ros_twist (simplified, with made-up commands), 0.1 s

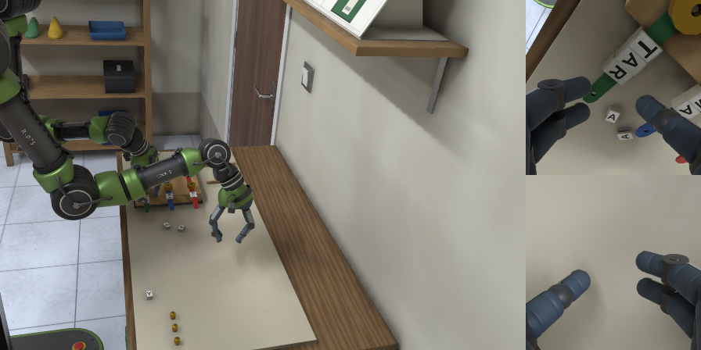R 600 -206 126, -12 -17 -98, -96 28 7, 35, tips 0 -27 146, 12 26 147, -12 25 147. L 411 72 91, 6 -22 -97, 81 58 -8, 35, tips 0 26 145, 12 -25 146, -12 -25 147. Base. Camera 320 -1244 957, 28 82 -51, 96 -27 10

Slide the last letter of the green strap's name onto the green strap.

right_twist: {linear: {x: 0.000, y: 0.000, z: 0.000}, angular: {x: 0.00, y: 0.00, z: 0.00}}
right_gripper: {position: 0.035}
right_thumb: {thumb_x: 0.000, thumb_y: 0.000, thumb_z: 0.000}
right_index: {index_x: 0.000, index_y: 0.000, index_z: 0.000}
right_middle: {middle_x: 0.000, middle_y: 0.000, middle_z: 0.000}
left_twist: {linear: {x: 0.039, y: -0.044, z: 0.014}, angular: {x: -0.18, y: -0.24, z: 1.89}}
left_gripper: {position: 0.035}
left_thumb: {thumb_x: 0.000, thumb_y: 0.000, thumb_z: 0.000}
left_index: {index_x: 0.000, index_y: 0.000, index_z: 0.000}
left_middle: {middle_x: 0.000, middle_y: 0.000, middle_z: 0.000}
cmd_vel: {linear: {x: 0.000, y: 0.000}, angular: {z: 0.00}}
